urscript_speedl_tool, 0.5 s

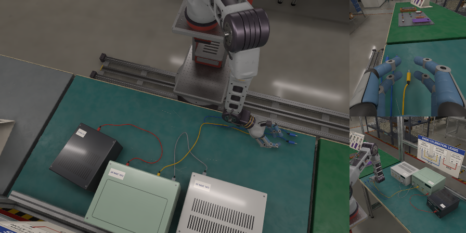R 390 1015 331, 80 49 -34, -39 0 -92, 26, tips 18 -21 146, 18 21 147, -18 21 147, -18 -21 146. Base. Camera 1092, -5 91 41, 100 6 0

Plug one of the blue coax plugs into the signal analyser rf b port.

speedl(in_tool([0.028, -0.073, 0.108, 0.16, 0.00, -0.09]), a=5)
rq_move(203)
set_thumb([0.000, 0.000, 0.000])
set_index([0.000, 0.000, 0.000])
set_middle([0.000, 0.000, 0.000])
set_ring([0.000, 0.000, 0.000])
set_base([0.000, 0.000, 0.000])
